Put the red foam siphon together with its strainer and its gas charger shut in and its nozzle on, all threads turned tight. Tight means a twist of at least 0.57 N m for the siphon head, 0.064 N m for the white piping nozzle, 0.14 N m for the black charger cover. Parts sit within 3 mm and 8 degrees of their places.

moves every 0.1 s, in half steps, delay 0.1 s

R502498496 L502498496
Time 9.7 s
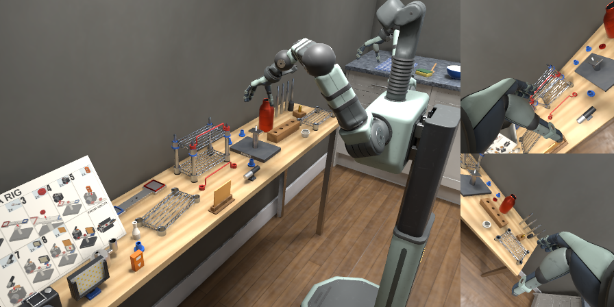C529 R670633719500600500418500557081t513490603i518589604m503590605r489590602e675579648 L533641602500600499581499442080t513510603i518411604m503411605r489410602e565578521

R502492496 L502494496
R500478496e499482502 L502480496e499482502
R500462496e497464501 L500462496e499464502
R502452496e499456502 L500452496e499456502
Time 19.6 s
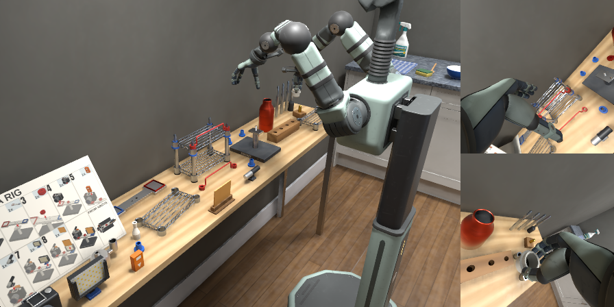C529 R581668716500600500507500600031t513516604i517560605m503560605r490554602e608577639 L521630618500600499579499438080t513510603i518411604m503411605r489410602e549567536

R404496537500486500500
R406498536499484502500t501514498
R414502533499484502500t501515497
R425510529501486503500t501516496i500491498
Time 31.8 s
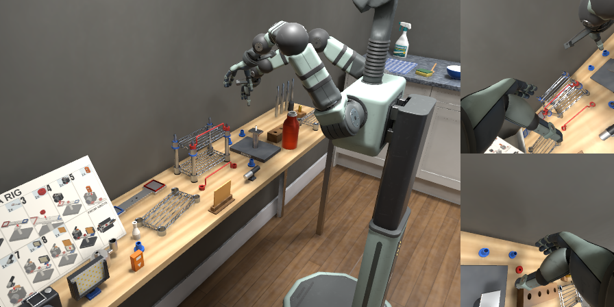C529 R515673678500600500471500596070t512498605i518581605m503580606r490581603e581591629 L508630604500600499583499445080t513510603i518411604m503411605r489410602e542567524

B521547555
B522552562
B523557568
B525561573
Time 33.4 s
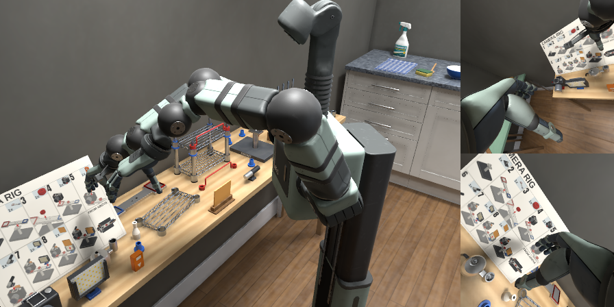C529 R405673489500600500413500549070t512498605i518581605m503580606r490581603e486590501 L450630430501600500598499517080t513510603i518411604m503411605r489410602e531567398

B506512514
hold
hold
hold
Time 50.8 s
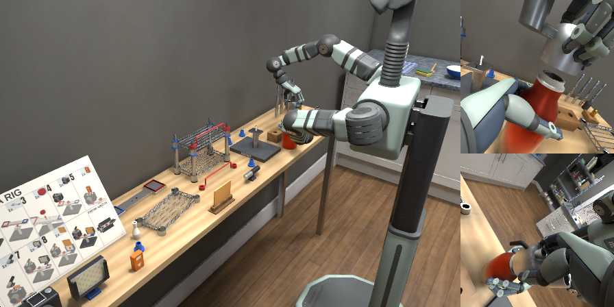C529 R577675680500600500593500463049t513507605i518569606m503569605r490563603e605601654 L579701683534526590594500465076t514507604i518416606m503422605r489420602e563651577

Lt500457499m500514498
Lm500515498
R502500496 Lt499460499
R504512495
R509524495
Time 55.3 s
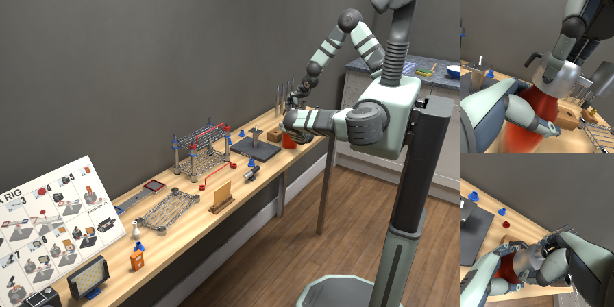C529 R578684680500600500481500598049t514508605i518569605m503569605r490563603e616576642 L580701683534526590593500464071t513504605i518418606m504422606r490420602e563651577

R506504496500608500500
R506504496500608500500
R505504493498610499500i499474494r500498499
R505504493497610501500
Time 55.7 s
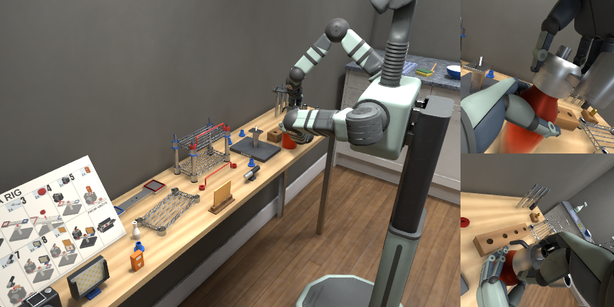C529 R578684680500600501547500588049t516508605i518569605m503569605r490563603e607582638 L580701683534526590594500465071t513504605i518418606m504422606r490420602e564651577

R505504493497608501500
R505504493498608499500t501543486r501496500
R506506492498608499500
R504506491499608502500e470574509
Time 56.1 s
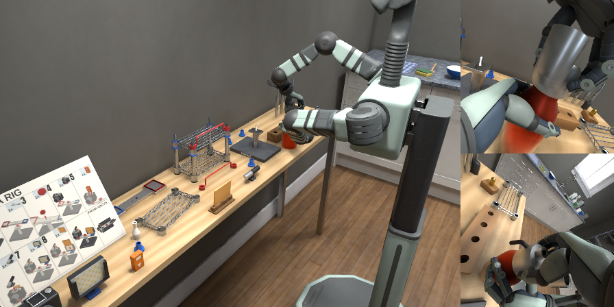C529 R578684680500600500598500520049t516507605i518569605m504569605r490562603e597599640 L580701683534526590593500465071t513504605i518418606m504422606r490420602e563650577

R504506491499608502500r500499500e482568516
R504506491497608501500r500501500e492562529
R503506493497590501500t500523497i499487499m500492499r500500499e504546536 Lt502461499i498518502m499514498r500510501
R502506494498560499500t501500500i500500501m500499500r500499500e509526530
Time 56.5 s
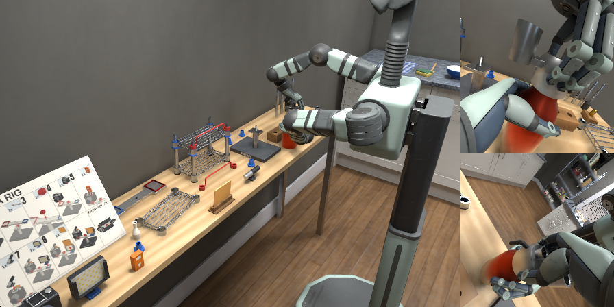C529 R579684679499600501586501449049t515507605i519569605m504569605r490563603e596609646 L580701683534526590594500465071t513504605i518418606m504422606r490420602e563650577

R503504493498532499500t501500500i500501500m500501500r500499500
R503502493t501501500r500501500
R503492493t500502500i500501499m500502500r500502500
R503480493t500502500i500502500m500502500r500503500
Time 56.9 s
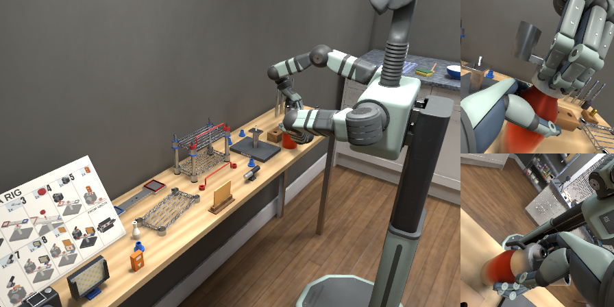C529 R579684679500600500578500437055t516502604i519570605m504570605r490563602e597609648 L580701683534526590594500465071t514504605i518418606m504422606r489420603e563651577

R502464494t500499500i500505500m500505500r500505500
R503446497t498497499i499508500m500508500r500511500
R504440495t497495500i499510500m500511500r500514500
R502446494i499508500m500509500r500512500 Lt499462499i500517502r501509500
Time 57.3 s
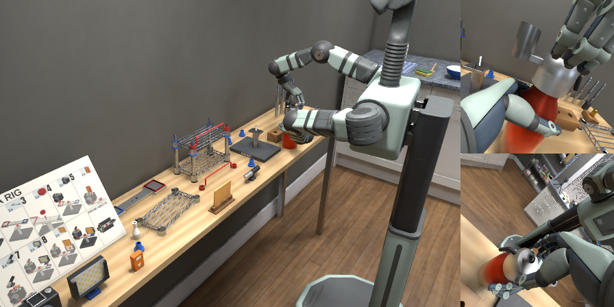C529 R579674679500600500578500437067t514499604i518578605m503578605r490574603e597603645 L580701683534526590594500465071t515504605i517418606m503422606r489420603e563651577

R502464494500488500500t498499500i500504500m500505500
R501484498501464498500t499501500i499500500m500501500r499503499
R501496498501436498500i500498500m500498500
R501500498500410500500
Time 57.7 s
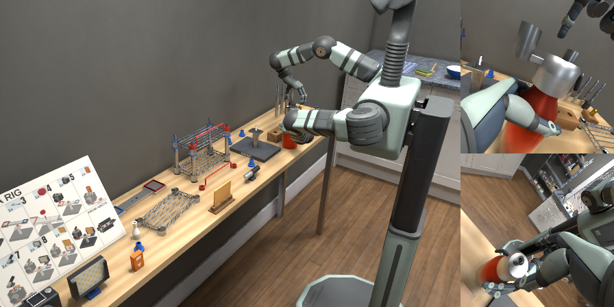C529 R579669679501600500591499459072t513498604i517581605m503582605r489581602e597598639 L580701683534526590594500465070t515504605i518419607m503422606r490420603e563651577

R501498498502394501500 Lt498462499
R503498499503390499500
R503498499503390499500
R501498498503390499500
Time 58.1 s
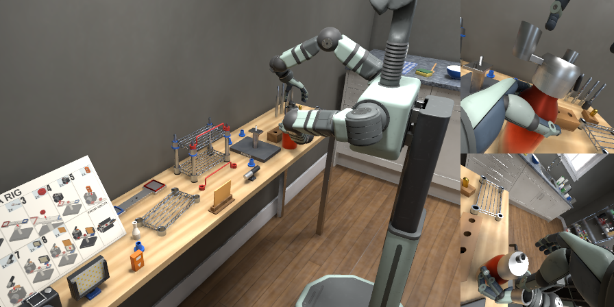C529 R579669679500600500593500537070t512498604i518580605m503581605r489581602e601585629 L580701683534526590594500465070t514504605i518419607m503422606r489420603e563651577

R498496499502390501500
R498498499500390500500
R500498500501390498500 Lt497462499r501510501
R501498498503390499500
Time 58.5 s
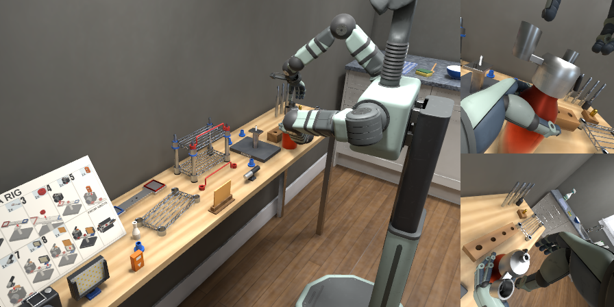C529 R578669679501600499537500593070t512498604i518580605m503581605r489581602e610573623 L580701683534526590594500465070t514504605i518419607m503422606r489420603e563651577

R501498498502390501500
R501498498500390500500
R501498498500392500500
R501500498500394500500
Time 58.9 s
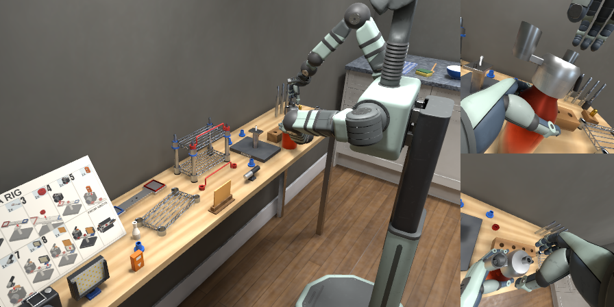C529 R578669679501600500467501594070t512498604i518580605m503581605r489581602e620567626 L579701683534526590594500465070t513504605i518419607m503422606r489420603e563651577

R501500498500394500500
R501498498501394498500
R501496498503392499500
R501498494500390500500
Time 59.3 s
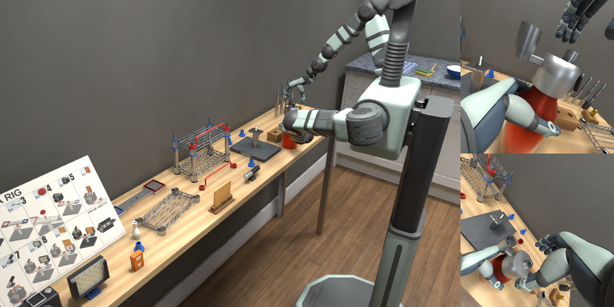C529 R578669679501600499410501544070t512498604i518580605m503581605r489581602e637565644 L580701683534526590594499465070t513504605i518419607m503422606r489420603e563651577

R501500494500388500500
R502500496500388500500
R502498496500388500500
R502498494500390500500
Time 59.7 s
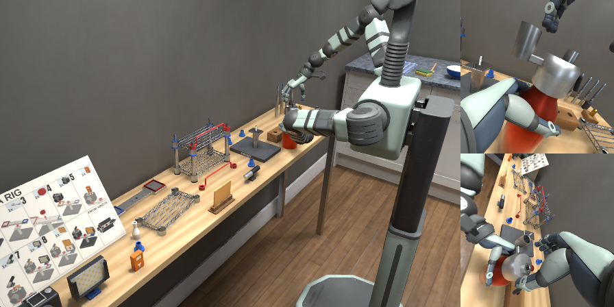C529 R578669679500600499411500455070t512498604i518580605m503581605r489581602e642575661 L580701683534526590594499465070t513504605i518419607m503422606r489420603e563651577

R504498495500390500500
R504498495501390498500
R504498495501390498500
R504498495501390498500
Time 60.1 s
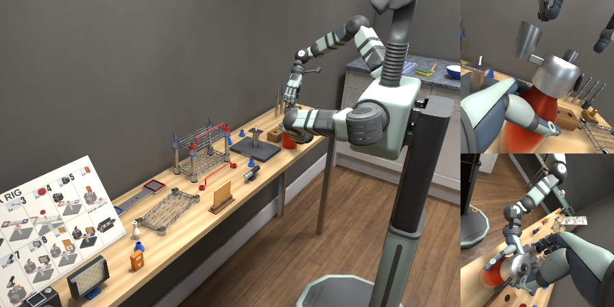C529 R578669679500600500472500404070t512498604i518580605m503581605r489581602e631587667 L580701683534526590594499465070t513504605i518419607m503422606r489420603e563651577

R503498497501390498500
R503498497501390498500 Lt497463500i499516502m500515499
R503500497501390498500
R503500497501390498500e440530472
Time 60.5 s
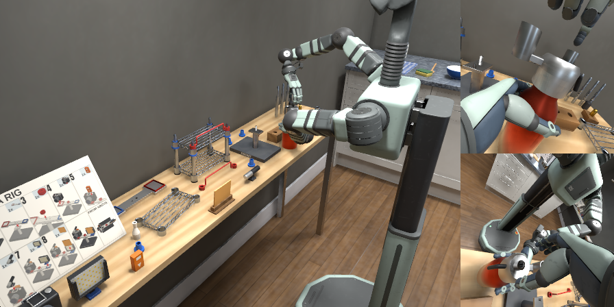C529 R579669679500600500542500409070t512498604i518580605m503581605r489581602e622596667 L580701683534526590594499465071t513504605i518419606m503422606r489420603e563651577

R503498497501398498500e440512457
R502498496501418498500e449498452
R502498496500444500500
R503498497500472500500e481500479
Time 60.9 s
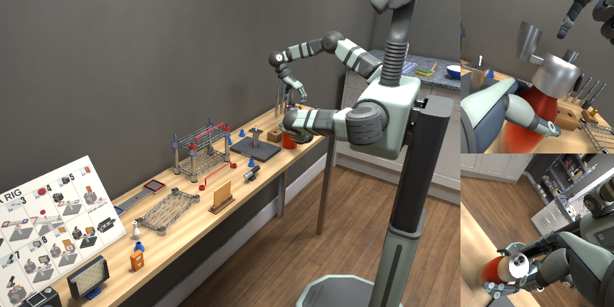C529 R578669679500600500591500459070t512498604i518580605m503581605r489581602e609598657 L580701683534526590594499465071t513504605i518418606m503422606r489420603e563650577

R505498498
hold
hold
hold
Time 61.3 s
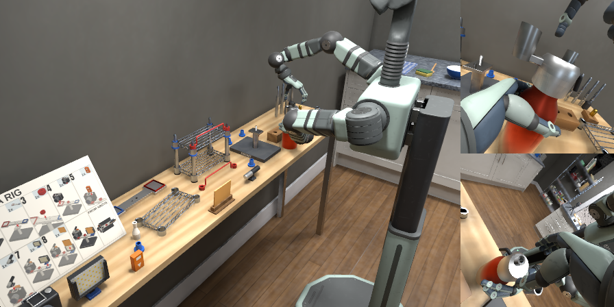C529 R579669679500600500593500463070t512498604i518580605m503581605r489581602e608598656 L580701683534526590594499465071t513504605i518418606m503422606r489420603e563650577

R500516496
R500536496e482522492
R501554498e476532490
R501560498t500504500i500498500m500498500r500497500e477542497
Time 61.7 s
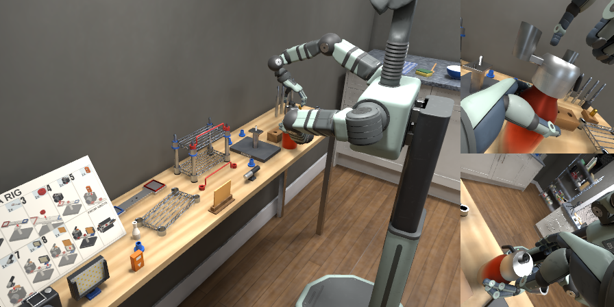C529 R579676679500600500593499462070t512498604i518580605m503581605r489581602e604601654 L580701683534526590594499465071t513504605i518418606m503422606r489420603e563651577

R502552496t500507500i500495500m500494500r500494500
R502534496t500507500i500495500r500494500
R502516494t500507500i500495500m500495500r500494500
Rt500501500i500495500m500495500r500494500
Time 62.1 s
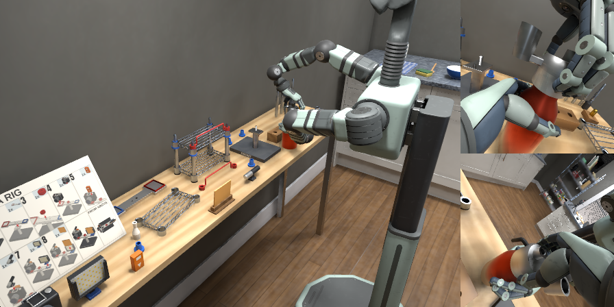C529 R578684679500600500593499462060t513503604i518575605m504575605r489575602e602606654 L580701683534526590594499465071t513504605i518418606m503422606r489420603e563650577

Ri500495500m500495500r500494500
Ri500495500m500495500r500494500
Ri500495500m500495500r500495500
R503498497i500495500m500495500r500495500
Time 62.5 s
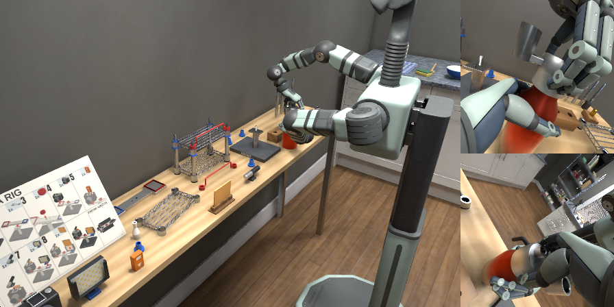C529 R578684679500600500593500462054t513503604i518569605m504569605r489567602e602607654 L580701683534526590594500465071t513504605i518418606m503422606r489420603e563650577

Ri500500501m500495500r500495500
Rt500503500i500499500m500501500
Rt501519499i500491499m500497499
Rt502535494i499481496m500492498
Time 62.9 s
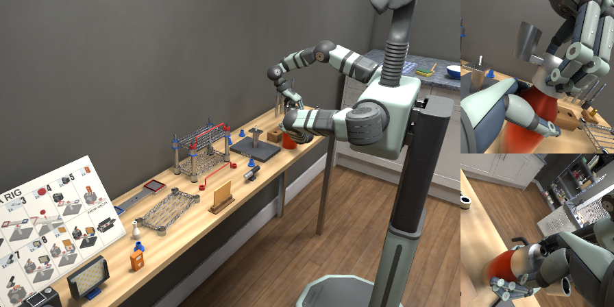C529 R578684679500600500593500462050t513505604i518568605m503567605r489563602e602607654 L580701683534526590594499465071t513504605i518418606m503422606r489420603e563650577

Rt504545488i499475494m500487497
hold
R504498495500512500500t504544487i500473493m501486497r500498500
R504500495500536500500
R504500495500564500500
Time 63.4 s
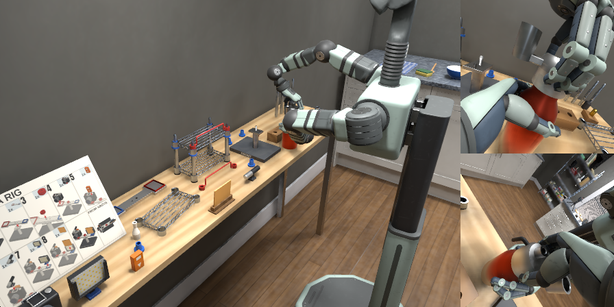C529 R578684679500600500588500452048t510507604i519568605m504567605r489561602e604606657 L580701683534526590594500465072t512504605i518418606m503422606r489420603e563650577

R504500495499590502500
R504500495499604502500 Lt498463500i499515502m501515498r501510501
R503500493500606500500t510543487m500485496
R501500492500608500500
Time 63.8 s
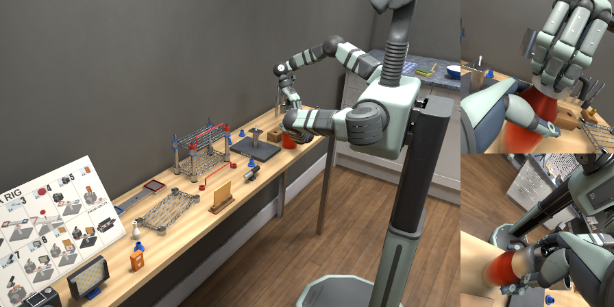C529 R578684679500600500536500407048t507507604i520567605m504567605r489561602e616602666 L580701683534526590593500464071t512504605i518418606m504422606r490419603e563650577

R501500492500608500500t512544487i497474493
R501502494498608499500
R501502494497608501500t513544487
R502502494499608502500 Lt500463500i498515502m499515498r500510501
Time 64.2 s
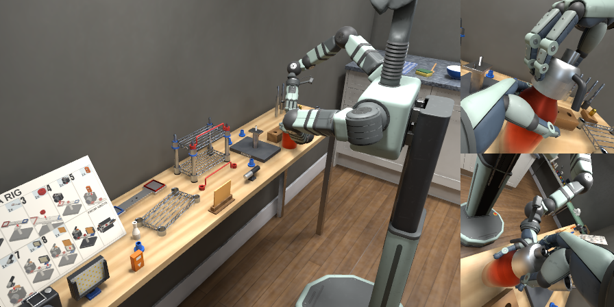C529 R578684679500600500469500405048t509506604i519567605m504567605r489561602e625595669 L580700683534526590593500464071t512504605i518418606m504422606r490419603e563650577

R502502494500608500500
R501502494498608499500
R501502494497608501500 Lt501464500r500509501
R502502494499608502500
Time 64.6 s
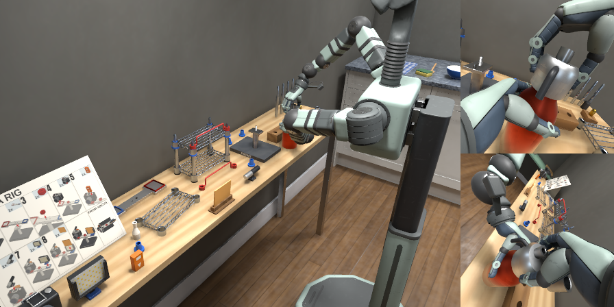C529 R577684679500600500407500463048t510506604i519568605m503567605r489561602e639583667 L580700683534526590593500464071t512504605i518418606m504422606r490419603e563650577

R502504494500608500500t512544486m500486496e510470476
R501504494498608499500 Lt502464500
R501504494499608502500
R501504494499604502500e436480447
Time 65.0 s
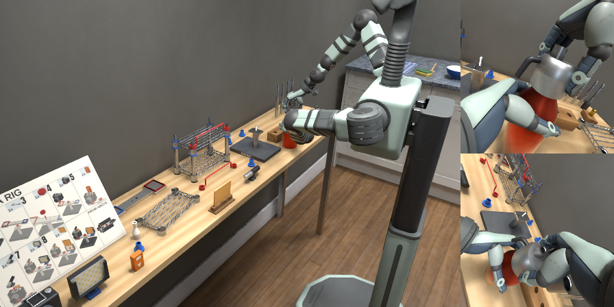C529 R578684680501600500405501530048t513507604i518568605m502566605r489561602e639578662 L580700683534526590593500464071t513504605i517418606m504422606r490420604e563650577

R501504494499598502500
R500504496500596500500
R500502496500600500500t506543487i499471493
R499502493499602502500
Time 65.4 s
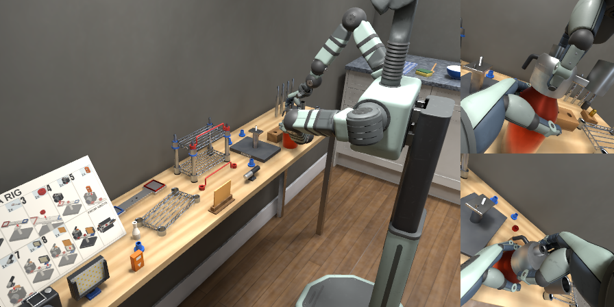C529 R578685680501600500448500586048t516507604i518569605m502566605r489561602e624574649 L580700683534526590593500464071t515504605i517418606m504422606r489420604e563651577

R499502493499606502500
R500502496499608502500t504543487
R500502496499608502500 Lt497464500r501507500
R500502496499608502500
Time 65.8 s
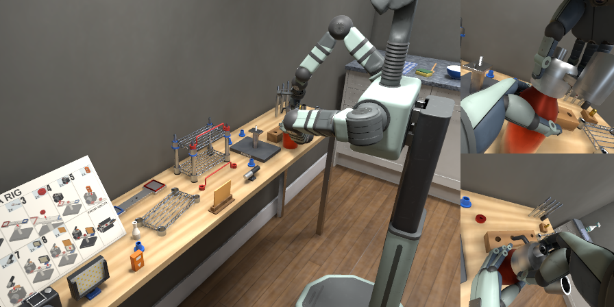C529 R578685680500600500522500598048t515507604i518569605m502566605r489561602e609579638 L580701683534526590593500464071t515504605i517418606m503422606r489420604e563651577

R501502494499608502500 Lt496464499i500516502
R499500493500608500500
R499500493500608500500t504542487m502486497 Lt496464499r501509501
R500500496499608502500
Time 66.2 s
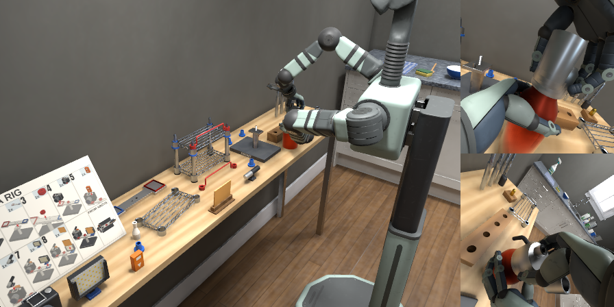C529 R579685680501600500584499554048t515507604i518569605m502567605r489561602e601590638 L580701683535526590593499464070t514503605i518419606m503422606r489420603e563651577

R501500494499608502500
R501500494499608502500
R501500494499608502500e488568523
R502500494500600500500t503531494i498479496m500489498e503544534
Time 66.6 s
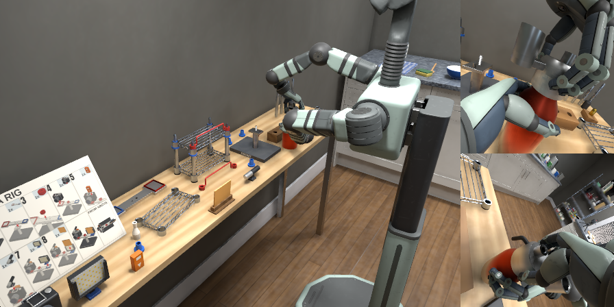C529 R578685679500600500595500469048t514507604i519569605m504567605r489561602e594608643 L580701683535526590593499464070t513503605i518419607m503422606r489419604e563650577

R504500495500572500500t501509500i499494500m500497500
R507500494500542500500t500500499i500501500m500501500e511508524
R505498493500518500500t501500500r500501500e509498515
R502492494500506500500i500502500m500502500r500502500e506494507
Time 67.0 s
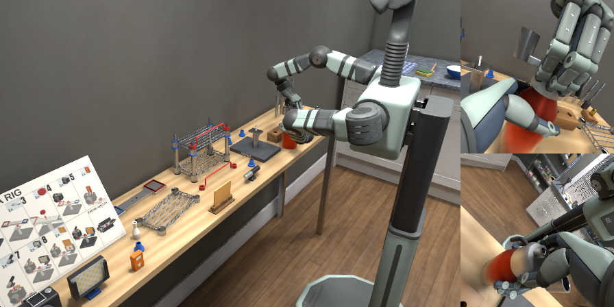C529 R578685679500600500578500438052t512504604i519569606m504567606r489561602e596610648 L580701683534526590593500464070t513503605i518419607m503422606r489419604e563650577

R502484496t502501500i500502500
R503470497t502499500i500504500m500504500r500504500
R504452495t501496500i500507500m500507500r500510500
R504442495t500495500i500509500m500509500r500514500
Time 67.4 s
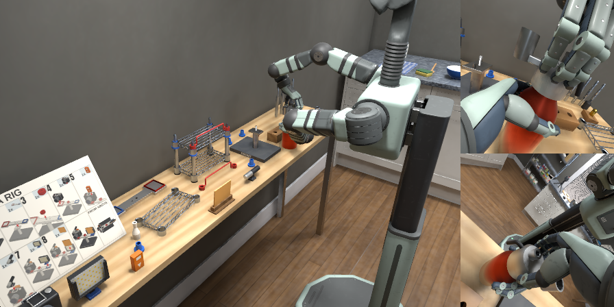C529 R578681679500600500578500437057t514502604i519573606m504570606r489564602e597607648 L580701683534526590594500465070t513503605i518419606m503422606r489419604e563650577

R502444494t499494500i499510500m500510500r500515500
R502456494500494500500t499497500i499506499m500506499
R502474496500474500500t499500500i499501499
R503492499501448498500i500498500m500501500
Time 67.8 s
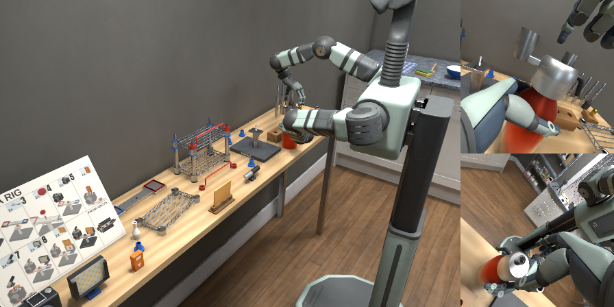C529 R579670679500600500580500440073t513496604i518583605m503580605r489580602e598600644 L580701683534526590594500465070t513503605i518419606m503422606r489419604e563650577

R501498498503420499500
R501498498502400501500
R501498498500392500500
R503498499501390498500
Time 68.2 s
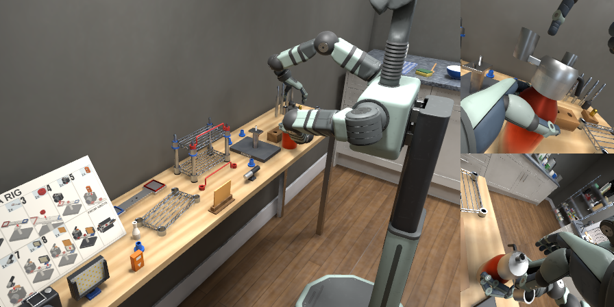C529 R578670680500600499600500508071t513497604i518581606m503581605r489581602e598590632 L580701683534526590594500465070t513503605i518419606m503422606r489419604e563650577

R502498501503392499500
R500498500502392501500
R500498500502392501500
R498498499502390501500
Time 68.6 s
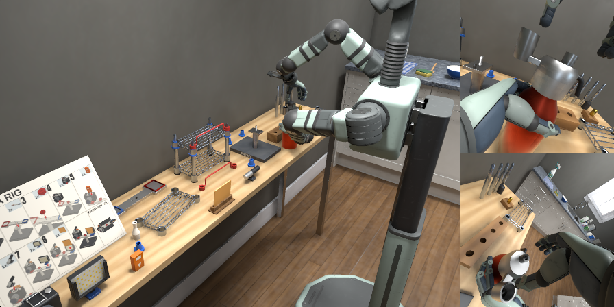C529 R578670680500600499570500571071t513497604i518581606m503581605r489581602e603581625 L580701683534526590594500465070t513503605i518419606m503422606r489419604e563651577

R498498499501390498500
R498498499501392498500
R499498497500392500500
R499498497500392500500
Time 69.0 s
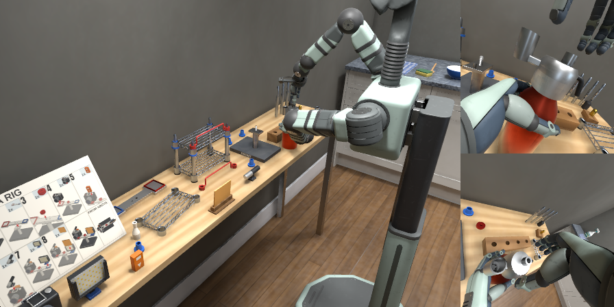C529 R578670679501600499487501599071t513497604i518581606m503581605r489581602e616568623 L580701683534526590594500465070t513503605i518419606m503422606r489419604e563651577

R501498498500392500500
R501500498500394500500
R501500498502396501500e571500593
R502498496502394501500
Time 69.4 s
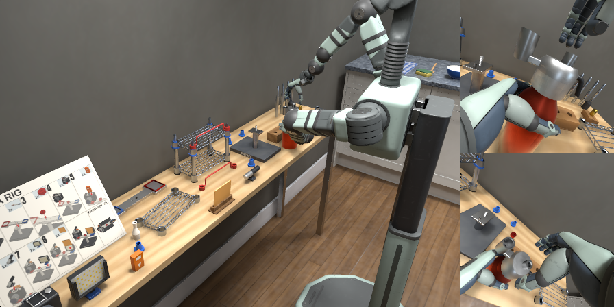C529 R578670679500600499421501562071t513497604i518581606m503581605r489581602e632565639 L580701683534526590594500465070t513503605i518419606m503422606r489419604e563651577

R500498496500392500500
R500498496500390500500
R501498494501390498500
R502498494501390498500
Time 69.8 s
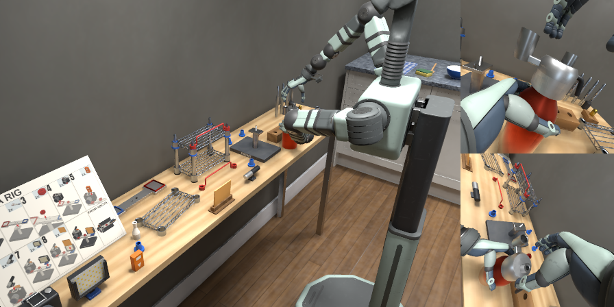C529 R577670679500600500401500487071t513497604i518581606m503581605r489581602e641571655 L580701683534526590594500465070t513503605i518419606m503422606r489419604e563650577

R502498494500390500500
R502498494500390500500
R504498495500390500500
R504500495500390500500
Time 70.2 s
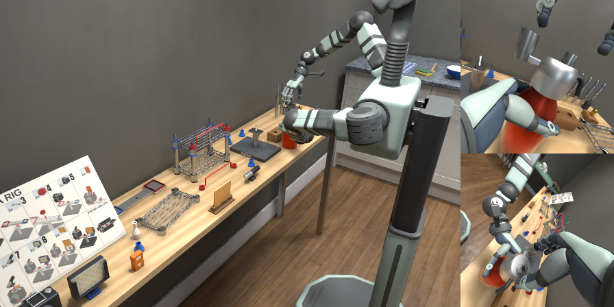C529 R578670679500600500434500425071t513497604i518581606m503581605r489581602e636579662 L580701683534526590594500465070t513503605i518419606m503422606r489419604e563650577

R504500495501390498500
R504498495501392498500
R503498497501392498500
R505498498501392498500e448554495
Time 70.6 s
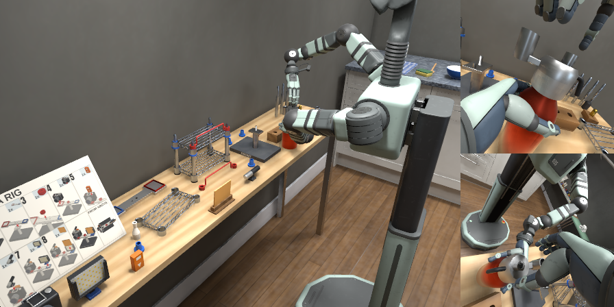C529 R578670679500600500519500402071t513497604i518581606m503581605r489581602e623596668 L580701683534526590594500465070t513503605i518419606m503422606r489419604e563650577

R505498498501392498500
R503498497501394498500
R502498496501410498500e446506458
R502498496501432498500e454488450
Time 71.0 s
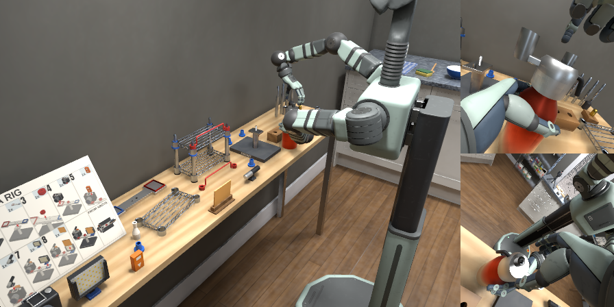C529 R578670679500600500577500436071t513497604i518581606m503581605r489581602e615601665 L580701683534526590594500465070t513503605i518419606m503422606r489419604e563650577

R503496497500462500500
R503498497500486500500
hold
R503500497
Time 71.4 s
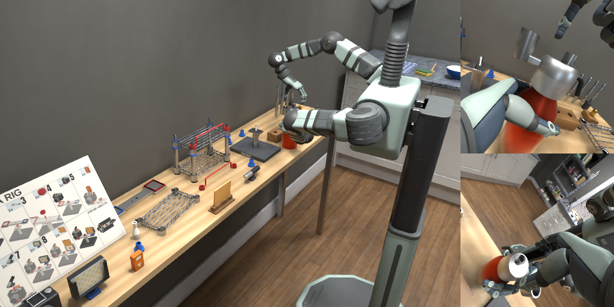C529 R578670679500600499590499457071t513497604i518581606m503581605r489581602e609599658 L580701683534526590594500465070t513503605i518419606m503422606r489419604e563650577

hold
R502500494
R500514496
R500532496
